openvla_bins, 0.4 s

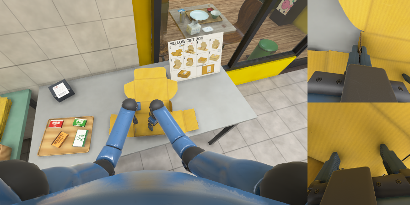R 16 136 955, 0 52 86, 66 -64 39, 93. L -127 32 954, -3 7 100, 100 -6 4, 7. Base. Camera 1683, 0 -51 -86

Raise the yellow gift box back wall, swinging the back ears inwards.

129 128 128 128 128 128 254 130 152 119 128 128 128 0 128 128 128
